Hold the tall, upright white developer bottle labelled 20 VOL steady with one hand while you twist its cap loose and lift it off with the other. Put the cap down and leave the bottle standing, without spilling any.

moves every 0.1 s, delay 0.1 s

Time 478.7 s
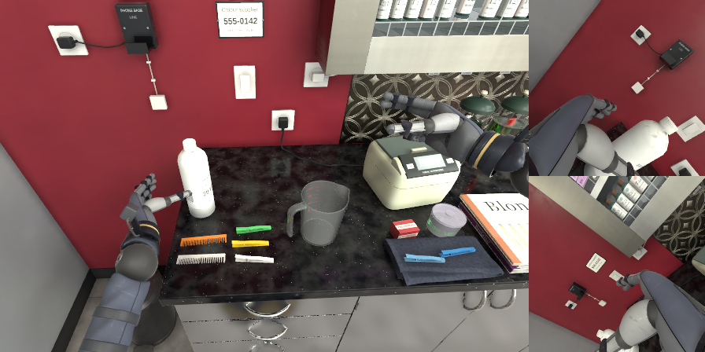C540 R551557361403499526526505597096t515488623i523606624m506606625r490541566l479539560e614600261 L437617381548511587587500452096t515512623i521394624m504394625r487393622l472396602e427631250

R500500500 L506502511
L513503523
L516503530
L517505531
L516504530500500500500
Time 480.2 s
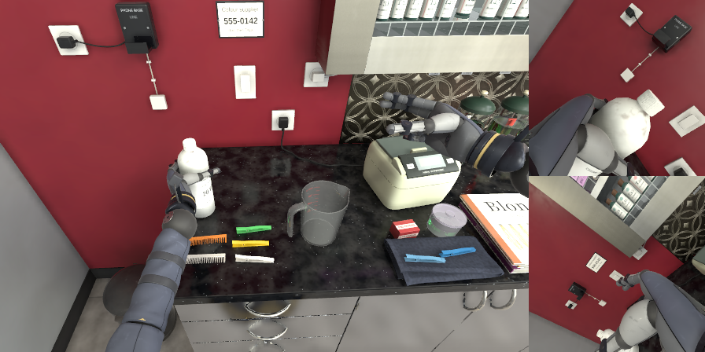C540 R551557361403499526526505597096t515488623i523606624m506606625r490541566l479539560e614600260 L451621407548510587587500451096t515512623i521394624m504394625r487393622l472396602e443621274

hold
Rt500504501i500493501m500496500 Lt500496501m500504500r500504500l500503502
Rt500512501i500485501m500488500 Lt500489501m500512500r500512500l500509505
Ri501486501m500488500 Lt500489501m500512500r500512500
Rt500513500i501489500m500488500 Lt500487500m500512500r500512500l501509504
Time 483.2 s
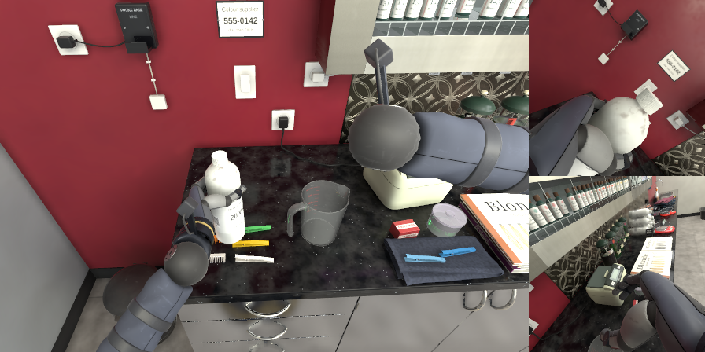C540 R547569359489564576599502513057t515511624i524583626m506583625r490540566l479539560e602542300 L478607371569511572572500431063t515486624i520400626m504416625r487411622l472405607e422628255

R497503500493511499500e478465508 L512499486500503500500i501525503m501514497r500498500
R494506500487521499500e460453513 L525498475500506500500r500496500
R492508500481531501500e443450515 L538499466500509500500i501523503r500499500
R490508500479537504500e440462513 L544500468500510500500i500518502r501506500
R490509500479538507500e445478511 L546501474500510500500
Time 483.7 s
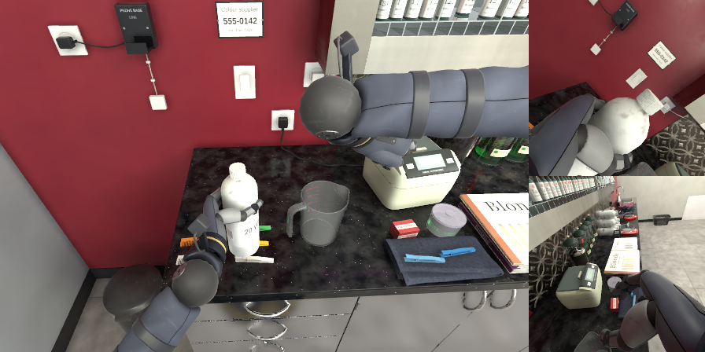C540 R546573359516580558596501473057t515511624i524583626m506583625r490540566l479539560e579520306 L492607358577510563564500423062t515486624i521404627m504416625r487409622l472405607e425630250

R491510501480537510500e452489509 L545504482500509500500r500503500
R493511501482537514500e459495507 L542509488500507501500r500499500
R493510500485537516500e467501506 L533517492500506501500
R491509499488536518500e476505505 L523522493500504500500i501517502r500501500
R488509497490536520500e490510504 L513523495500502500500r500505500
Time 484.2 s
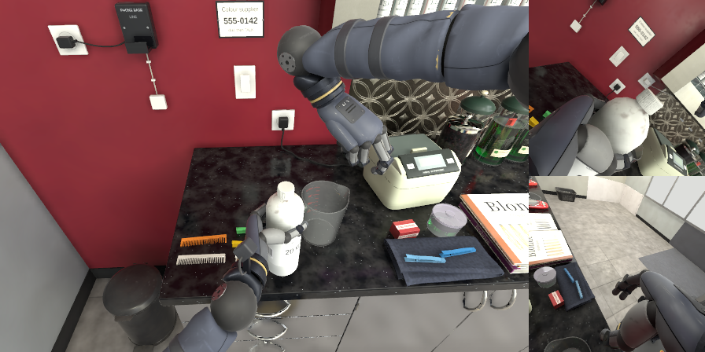C540 R541579358520597513555500417057t515511624i524583626m506583625r490540566l479539560e558518310 L513614350585511552553500415061t515486624i521404627m504416625r488410622l472405607e434632247

R486508495493537521500 L506520497
R485507492495537522500e533517502 L503517499r500501500
R485507490498536523500 L502512499r500499500
R483508488502536524500 L502506499
R480508486505535524500 Li500516502r500502500l499504502
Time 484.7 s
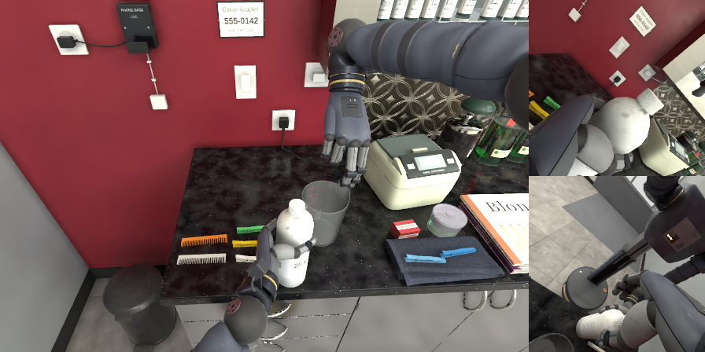C540 R531584354484599503489501401057t515511624i524583626m506583625r490540566l479539560e576524309 L517622349585510551551501414061t516486624i522405627m504416625r488410622l473404607e438633244

R479507486507534523500 L498505500r500505500
R479508487509532521500
R480509488511529519500e551506468 Lr500499500l499505502
R482508488513526517500e542507470
R484508489513522514500e533508474
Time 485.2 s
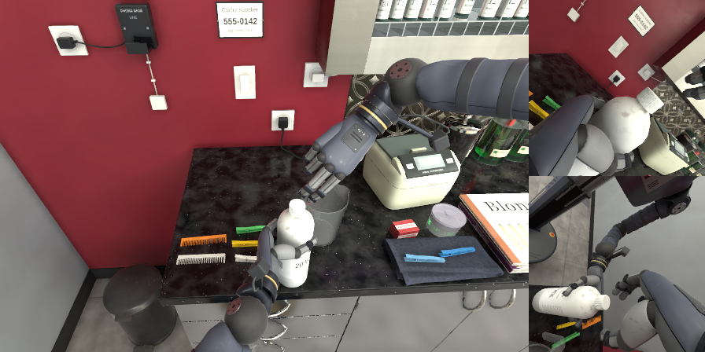C540 R521588350460586532438501422057t515511624i524583626m506583625r490540566l479539560e600526297 L517622349585510551551501414061t518486624i522405627m505416625r488412622l473405607e438633244

R486508490512519511500 Lt499455486r500504500
R487507492511515509500
R489505494509512507500 Li500516502r500502500
R494503497505506504500 Lr500498500
hold
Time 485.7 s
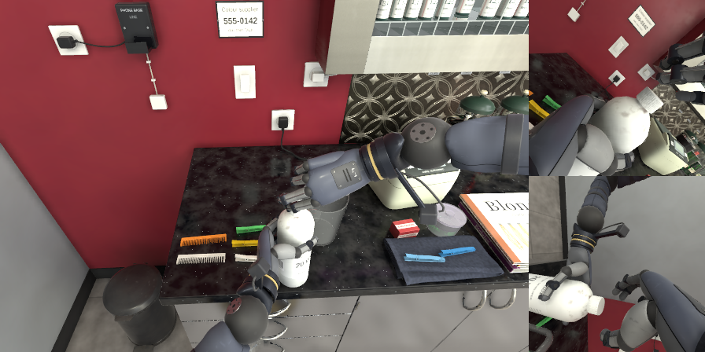C540 R514591347462569562415500447057t515511624i524583626m506583625r490540566l479539560e611528288 L517621349585510551551501414061t518487624i522405627m505416625r488412622l472406607e438633244

R499500500501500500500 Lt498455486r500502500
Li500515502r500506500
hold
Lr500499500
Lr500497499
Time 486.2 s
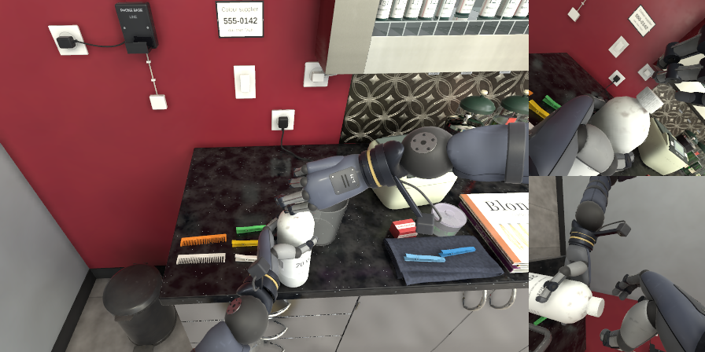C540 R514591346462567564414500449057t515511624i524583626m506583625r490540566l479539560e611528287 L517621349585510551551501414061t518487624i522404627m505416625r488412622l472406607e438633244

R499499501 Lt497455486r500499500
Lr500503500l500504501
R498500501
hold
Lr500499500l500505502
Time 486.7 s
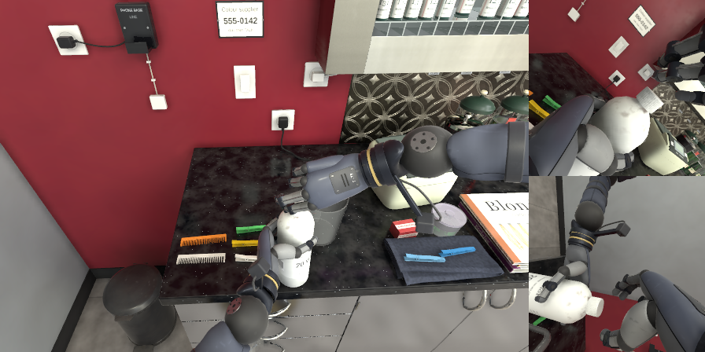C540 R513591346462567564414500449057t515511624i524583626m506583625r490540566l479539560e611528288 L517621349585510551551501414061t518487624i522404627m505416625r488411622l473405607e438633244

Rt500501500m500499500
R500504501t500505500i500495500m500495500
R499510502 Lt496455486r500503500l500503501
R499514503t500505500i500495500m500495500
R498514502t500504500i500495500m500495500
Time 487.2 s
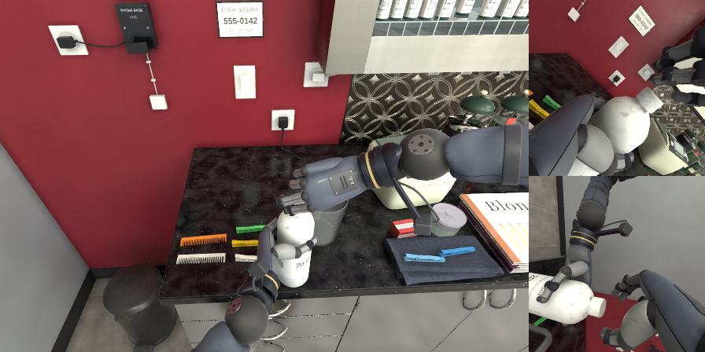C540 R513594347462567564414500449049t515515624i524578626m506579625r490540566l479539560e611531289 L517621349585510551551501414061t517487624i522404627m505416625r487411622l473405607e438633244

R499512502t500504500i500494500m500495500 Lr500499500l500505502
R499509502t500504500i500494500m500495500
R499508501t500504500i500494500m500495500
R499506501t500504500i500494500m500495500 Lt496455486i500514502r500504500l500503501
R499504501t500504500i500494500m500495500
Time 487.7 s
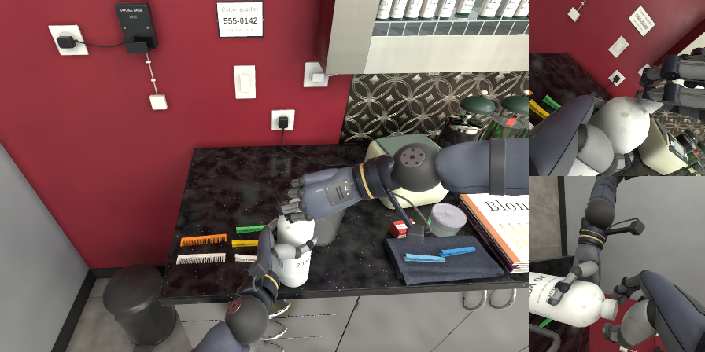C540 R513599347462567564414500449036t515520624i524571626m506572625r490540566l479539560e610533290 L517621349585510551551501414061t517486624i522404627m505416625r487410622l473406607e438633244

Rt500504500i500499500m500495500 Lr500502500
R499501501t500504500m500495500 Lr500498500l500505502
Rt500504500i500501499m500499500 L496506500
Rt500501500i500497499m500499499 Lr500501500l500504502
Rt501519495i498487497m500490496r500500498l500500498 Lr500506500l500503501
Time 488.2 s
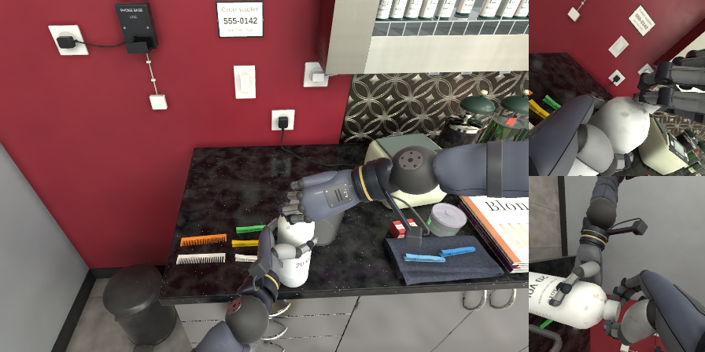C540 R513600347462567564414500449028t515525625i524569626m506566626r490540566l479539560e610534291 L517621349585510551551501414061t516486624i522404627m505416625r487410622l473405607e438633244

Rt504536485i497478493m499480491r500500497l501500497
Rt506546476i496474490m499476488 Lr500499500
Rr500500497l501501497 Lr500497500l500504502
Ri497473490r500500497 Lr500499500
R500499501500489500500r500500497l500500498 Lr500505500
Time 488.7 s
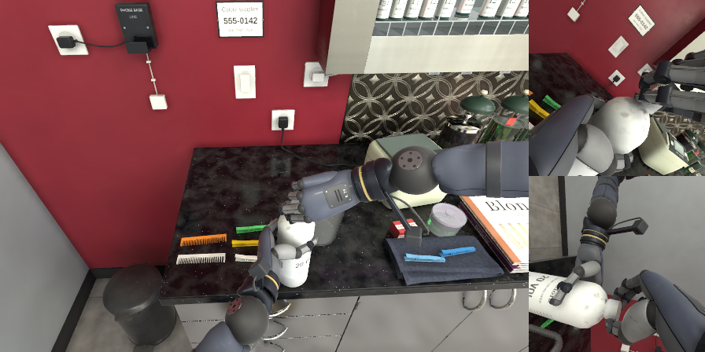C540 R513600347462567564414500448022t514528624i521567625m503563625r490540563l479540556e610534291 L517621349585510551551501414061t516486624i522404627m505416625r487410622l473405607e438633244

R502499503500473500500m502478489r500500497l500500498 Lr500506500l499503501
R504499505499462500500t506543477i501472489l500500498e486521518 Lr500504500l499502501
R504500505499456501500i501469488r500501497l500501498e470513529 Lr500501500l499501501
R502501505499453501500t500539479i499467486l500501498e456512536 Lt499456487l499504502
R502503504499455500500e448511536 Lt500456487l499504502
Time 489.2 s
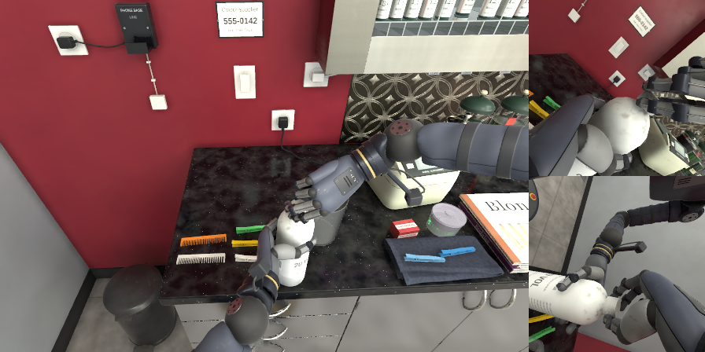C540 R513600349432567532458500409018t524533622i525572627m502560625r490541558l479540553e599544302 L517621349585510552552501415061t514486624i522404627m505416625r487410622l473402606e439633243

R502504503499460499500t494536482i496464485r499501498l500501498 Lr500503500l499505502
R503502502499474499500t496537481i498462483m503485492
R505501500500489498500i497464484m502494498 L494508501t506454485i497520502m500513497l499502501
Rt503530484i495467486m501495498r500501499
hold
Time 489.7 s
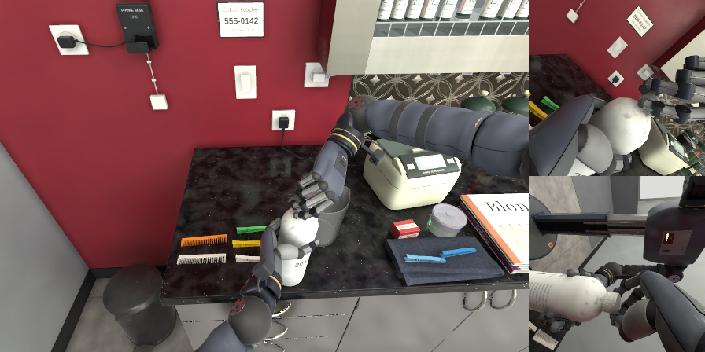C540 R512600348425566495506499400000t514541620i524564625m505546618r490542556l478542551e583547311 L519621349585511551551502414061t513487624i523405627m505416625r488411622l474401605e440633244

Rt502527487i496474490m500493497
R507499504t500512495i498489496m499497498 Lr500501500
R506494503t500500499i501502500m500501500r500499500
R506488502t501498499i505504500m501503500
R506485500t500498500i502504500m500504501
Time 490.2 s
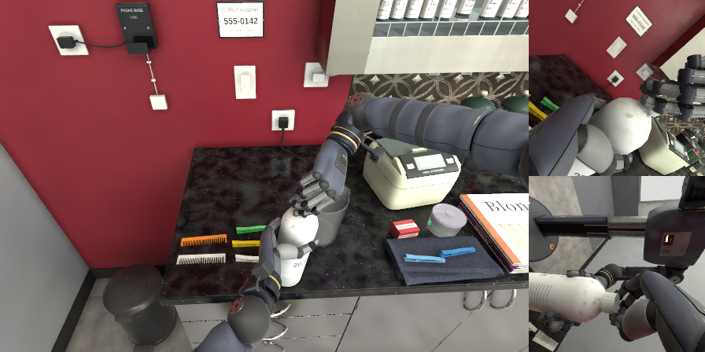C540 R512599348426567495506500400000t514539621i522563626m505546619r490542556l478542551e583546311 L518621349585511551551503414061t515487624i523405627m504416625r488411622l474401605e439633244

R505489500t500499499i501503499m500505500
R503494501t500489502i500508500m500518504r500499502l501498502 Lt502455485l499504502
Rt501478503i500517499m501526505r500499506l500498505
Rt501478503i500514500m501527505r500499505l500499504
Rt501484502i500507500l500499503 L501506501498500499500t501455485i499522502l501504502
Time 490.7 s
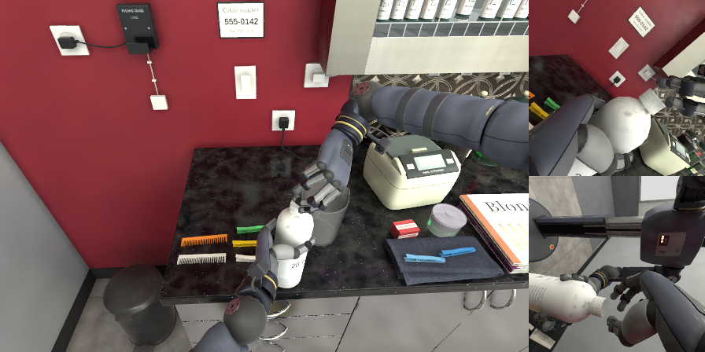C540 R514594348426567496505500400037t514522623i524580625m505569623r490540560l478540554e585544311 L517621349585511551552501414061t516486623i522404627m504416625r487411622l473402606e438633244

Rm501509501r500501504l500500502
hold
Rl501500502 Lt500455485i499520502l501503501
R500505501r500500502 L501506501
R500509501500501500500l500500502
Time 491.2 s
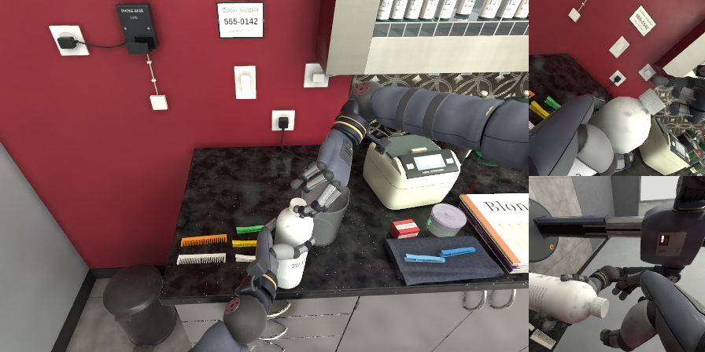C540 R514594348426567496505500400057t515511625i524583625m506582625r490541564l478539557e584544311 L517621349585511551551501414060t516486623i523405627m504416625r488411622l473403606e438633245

R501513500500511500500r500499501l500500502 Lt499455485l500499500
R502515499500525500500 Ll500505502
R504511496500535500500 Ll501500500
R504503495500541500500e549489466
R502499496500542500500 L501507500
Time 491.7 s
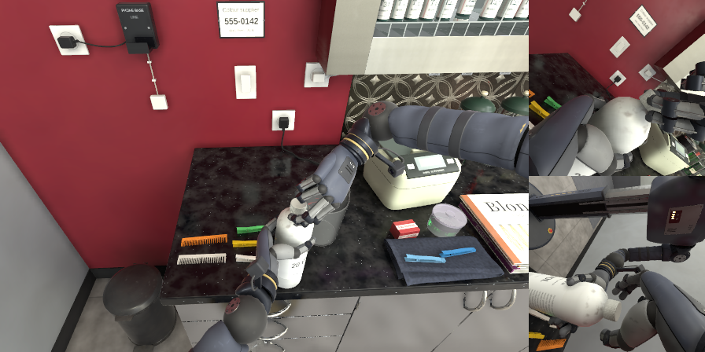C540 R514600348431568525466501406057t515511625i524583625m507582625r490540566l479539559e602543300 L517621349585511551552500414060t515485623i523404627m504416625r488411622l474402605e438633245

R500498497500540500500 Lt499455485l500503502
R499499498500535500500
R499499499500530500500
R500499500500520501500 Ll501505502
hold
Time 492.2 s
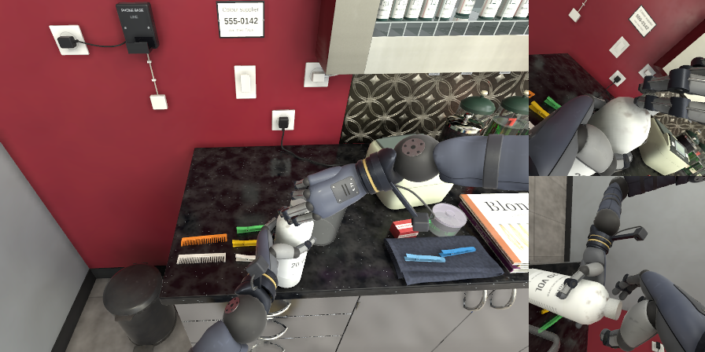C540 R515599348461568562416501446057t515511625i524583625m507582625r490540566l479539559e612534290 L517621349585510551551500414060t515486623i523405627m504416625r488411622l473401605e438633245

hold
Lt498455485l501506503
hold
hold
R501501501 Ll501504502
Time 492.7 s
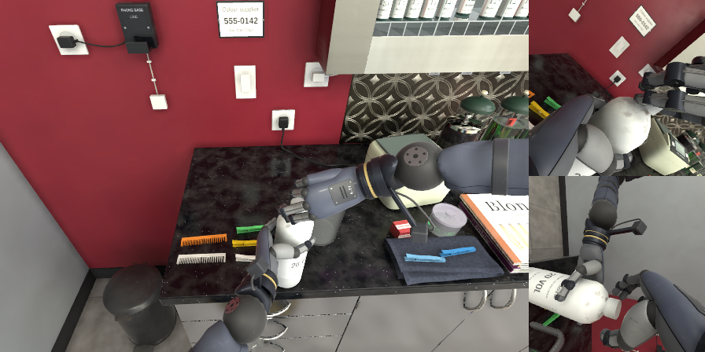C540 R515599348462568563414500449057t515511625i524583625m507582625r490540566l479539559e612534290 L517621349585511551551500414060t515486623i523405627m504416625r488411622l474402606e438633245

R502501502
hold
R501501502
hold
hold
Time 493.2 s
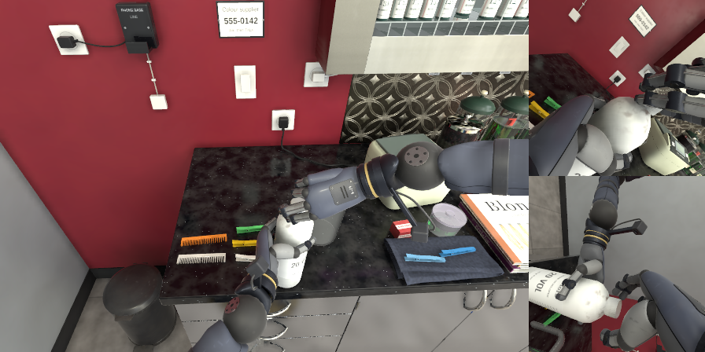C540 R515599348462568563414500448057t515511625i524583625m507582625r490540566l479539559e612534290 L517621349585511551551500414060t515486623i523405627m504416625r488411622l474401605e438633245

L500507500t497455485i499520502
L499507500
L497507500
L495507499
L495507499
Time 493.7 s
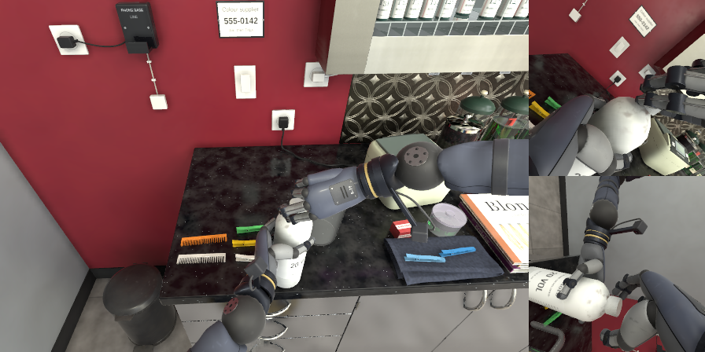C540 R515599348462568563414500448057t515511625i524583625m507582625r490540566l479539559e612534290 L516621349585510551551500414060t515486623i523405627m505416625r488411622l474402605e436633244

L496506499
Ri499499500
hold
Lt496455485l501505502
Ri500498500
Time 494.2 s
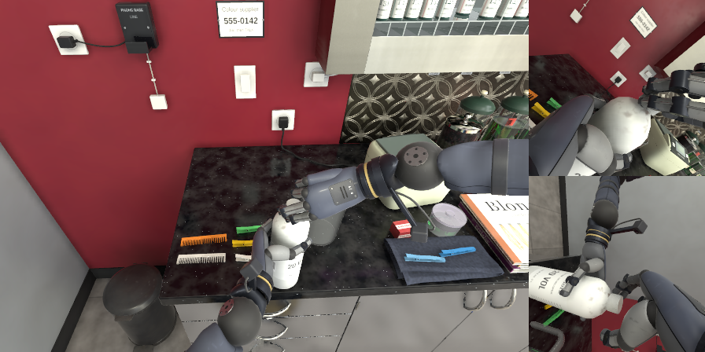C540 R515599348462568563414500448058t515511625i524584625m507584625r490540566l479539559e612534290 L514621348585510551551500414060t514486623i523405627m505416625r488411622l474402605e436633244

R500501501t500504500i500500499m500499500
R497501500t500505500i500501500m499500500
R495502499 L500507501
R494502499t500504500m500501500
R494502499t500504500m501500500
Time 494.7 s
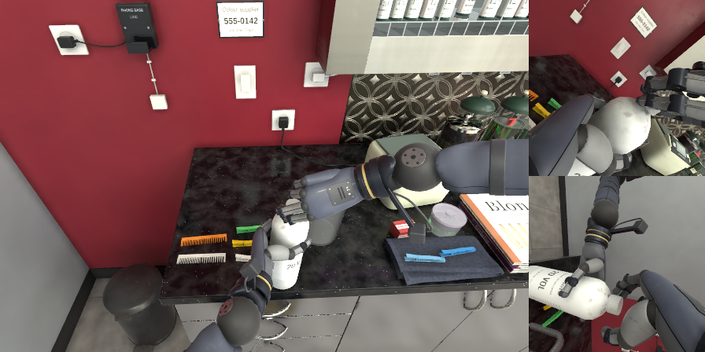C540 R514600348462568563414500449054t515515625i524585625m506584625r490540566l479539559e611534291 L514621348585511551551500414060t514486623i523405627m504416625r488411622l474401605e435633244

R495501500 Lt496455485i499519502l501507503
R496501500t500504500
R498501500501501501500
Rt500503500
R501501501500500500500t500503500
